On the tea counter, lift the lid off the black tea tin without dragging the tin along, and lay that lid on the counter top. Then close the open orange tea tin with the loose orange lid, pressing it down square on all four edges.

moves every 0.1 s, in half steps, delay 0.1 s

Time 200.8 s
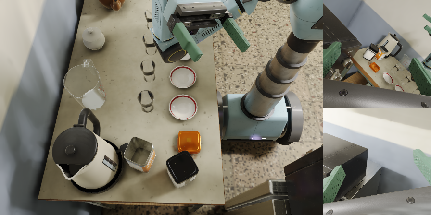C564 R524588325544507410417464457110e502657388 L643616324410506456457460581110e733673368

hold
R499502498500502500500
R498504496501508497500
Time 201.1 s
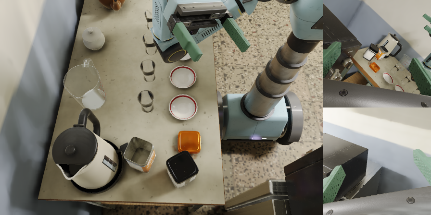C564 R524588324543507410417464457110e502657388 L643616324410506456457460581110e733673368

R495506494504516494500
R493510490505526491500
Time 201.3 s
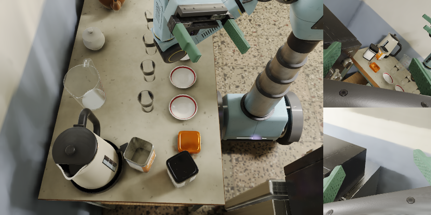C564 R524589324541507409416465459110e502658389 L643616324410506456457460581110e733673368

R491516487508536489500
R488522484509542487500
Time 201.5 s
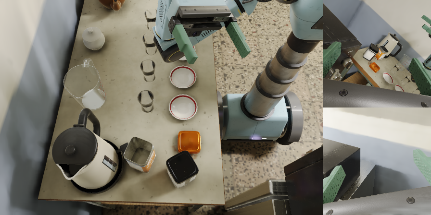C564 R523590323530507405410470469110e502658390 L643616324410506456457460581110e733673368

R485524483509546487500
R485526483508546485500
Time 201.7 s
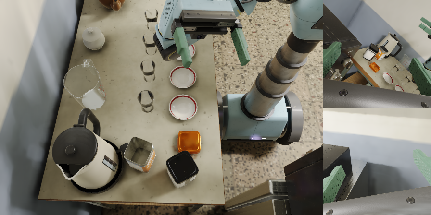C564 R522593321514510402404476484110e501659391 L643616324410506456457460581110e733673368

R486530485510546484500
R486536485510548484500
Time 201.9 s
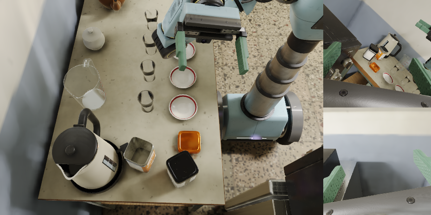C564 R520595320502512401402480496110e500658393 L643616324410506456457460581110e733673368

R485538483508548485500
R485544483508546485500e490466489
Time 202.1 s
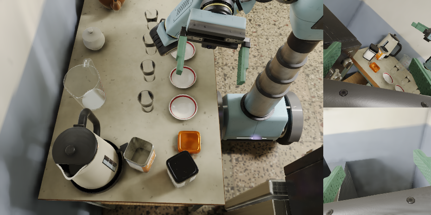C564 R519599317481517403402487517110e499655393 L643616324410506456457460581110e733673368

R484550481510546484500e481454494
R484556481510546484500e478438495
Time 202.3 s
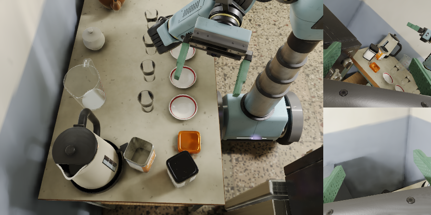C564 R517604315466522409406492533110e497651392 L643616324410506456457460581110e733673368

R481568480510548484500e481440489
R482582478510546484500e498464472
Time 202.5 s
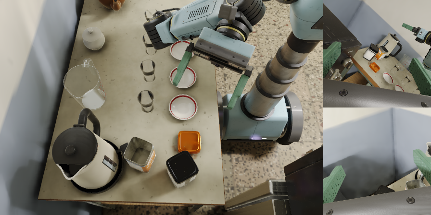C564 R515610313452527417413496549110e495645392 L643616324410506456457460581110e733673368

R482592473509542487500e508488467
R488598470508534489500e510492471
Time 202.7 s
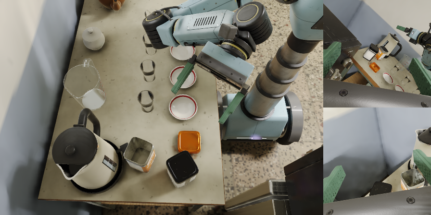C564 R514619311440533427423499563110e494640389 L643616324410506456457460581110e733673367

R490600471508528489500e500480482
R490604471506524490500e500470482
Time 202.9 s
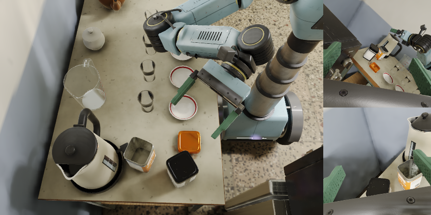C564 R512630307433537436431499572110e495640386 L643616324410506456457460581110e733672368

R489608472506522490500e505474478
R489610472507522492500e508486471
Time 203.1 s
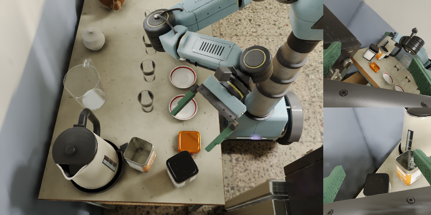C564 R512638305429539441436500577110e495637384 L643616324410506456457460581110e733672368

R491602473505520493500e516500465
R494592474505518493500e517508467
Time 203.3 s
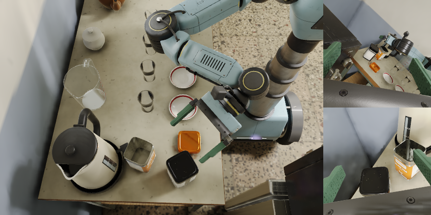C564 R510652301425543450444500583110e496635381 L643616324410506456457460581110e733673368

R497574479504514494500e515508472
R498548487503510496500e512504479
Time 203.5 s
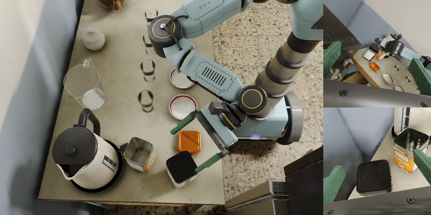C564 R509661298423545455450500587110e498636377 L643616324410506456457460581110e733672368

R499524494501506497500e505498488
R500510500e503500496
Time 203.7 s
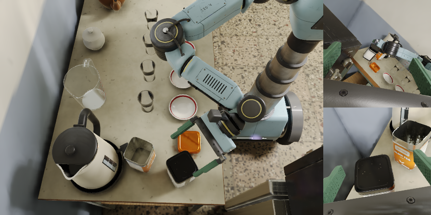C564 R509665297422546458453500588110e500636375 L643616324410506456457460581110e733673368

hold
hold
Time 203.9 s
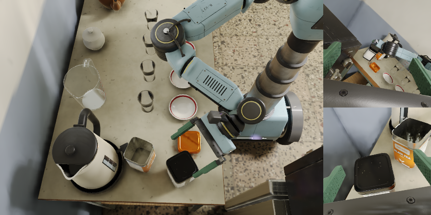C564 R509666297422547459453500589110e500636374 L643616324410506456457460581110e733672368

hold
R501502497499500503500e502494495
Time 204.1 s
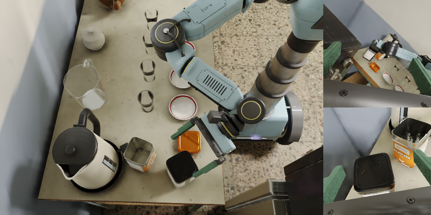C564 R509666297422547459453500588110e500636374 L643616324410506456457460581110e733673368

R502504495497500508500e505484487
R505508491492500515500e506464477
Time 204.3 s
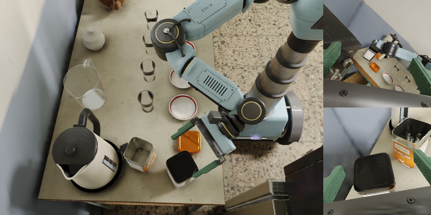C564 R509666297422546459453500588110e500636374 L643616324410506456457460581110e733673368

R506512490489498519500e514446464
R505522488488500521492e525448452
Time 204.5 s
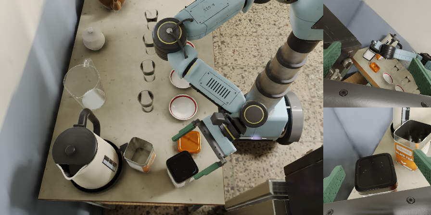C564 R510667296418538457453500588110e501633371 L643616324410506456457460581110e733672368

R504540489488500526500e540460440
R503552492491500522491e545480442
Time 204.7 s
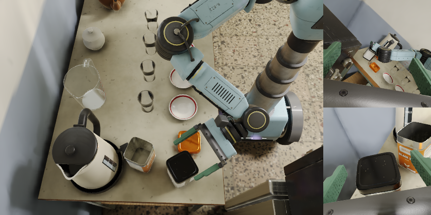C564 R511670294416529455453501588102e503627367 L643616324410506456457460581110e733673368

R501558497495500512500e530502465
R499556503e521514479
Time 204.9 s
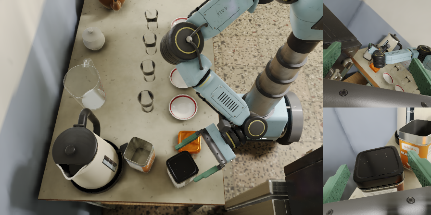C564 R511675293414521454453500588093e508624360 L643616324410506456457460581110e733673367

R497544504
R498524501
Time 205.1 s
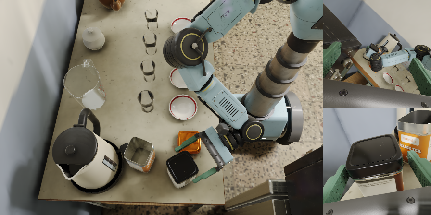C564 R511681293414520454453500588093e511626358 L643616324410506456457460581110e733673368

R500512500
hold
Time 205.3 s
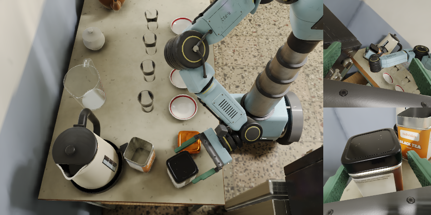C564 R511683293414520454453500588093e511627357 L643616324410506456457460581110e733673367

hold
R500500500502500499460
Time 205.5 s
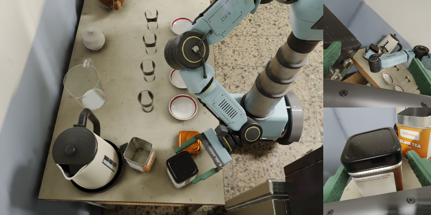C564 R511683293414520454453500588093e511627357 L643616324410506456457460581110e733673367

R500500500502500499460
R500500500500500500460
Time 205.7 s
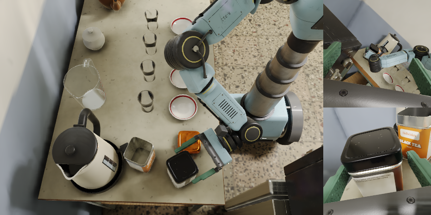C564 R511683293414521454453500588085e511627357 L643616324410506456457460581110e733673367

R500500500500500500460
R500500500500500500490
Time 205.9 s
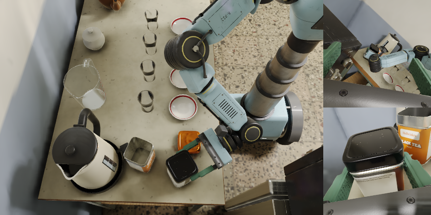C564 R511683293414521454453500588073e511627357 L643616324410506456457460581110e733673367

R500500500500500500490
R500500500500500500490
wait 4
R500504500
R500506500499500498500
R500508500503500492500
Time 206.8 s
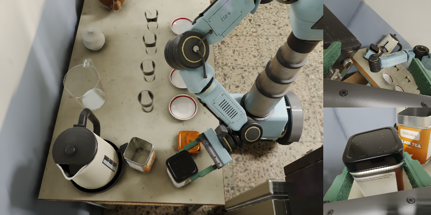C564 R511683293414521454453499588073e511627357 L643616324410506456457460581110e733673367

R501508502506500486500
R501508502509500482500
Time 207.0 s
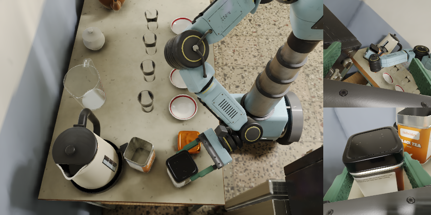C564 R511683293414523454453500588073e511627357 L643616324410506456457460581110e733673367

R501510502510500480500
R501510502512500479500
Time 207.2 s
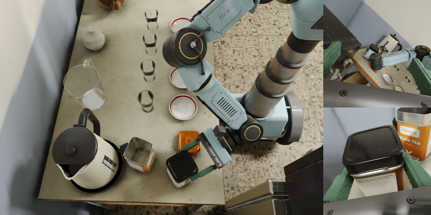C564 R511683293415528455453500588073e510626358 L643616324410506456457460581110e733673368

R503510501513498480500
R503510501513498480500
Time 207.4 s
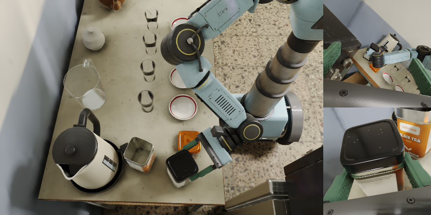C564 R511684293418536456453501588073e508625360 L643616324410506456457460581110e733673368

R504510503513500480500
R504510503513500480500
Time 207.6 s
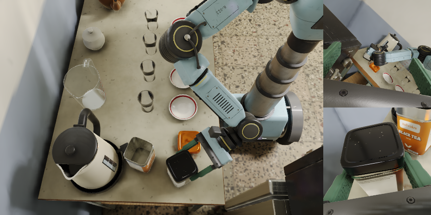C564 R511684293420542457453501588073e507624361 L643616324410506456457460581110e733673368

R504510503513498480500
hold
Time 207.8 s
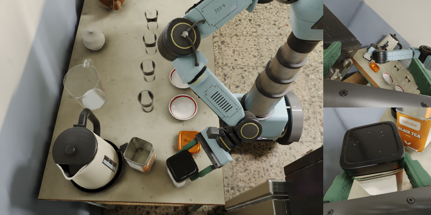C564 R511684293423548459453501588073e506623363 L643616324410506456457460581110e733673368

R503508501505500493523
R503504501505500496500
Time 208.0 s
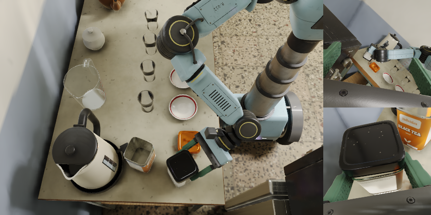C564 R511684293424551459453501588073e505623364 L643616324410506456457460581110e733673368

R501500502
R498494501
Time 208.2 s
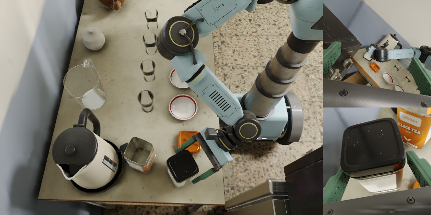C564 R511684293425552460453500588096e505623364 L643616324410506456457460581110e733673367

hold
hold
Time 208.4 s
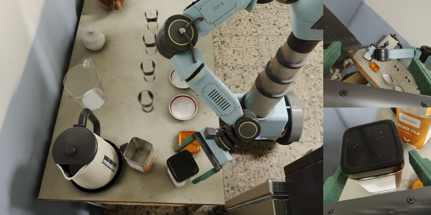C564 R511684294425553460453500588096e505622364 L643616324410506456457460581110e733673367

hold
hold
hold
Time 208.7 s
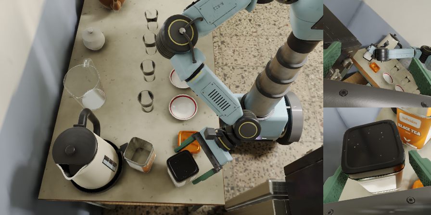C564 R511684294425553460453500588096e505622364 L643616324410506456457460581110e733673367

R500496500503500496500
R497492499505500491500
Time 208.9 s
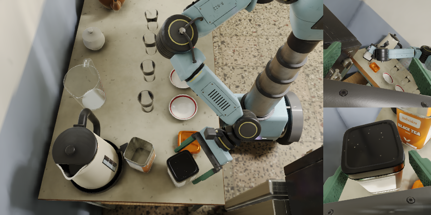C564 R511684294425553460453500588096e505622364 L643616324410506456457460581110e733673367

R494486496507500483500
R490480494511502477500e487476520
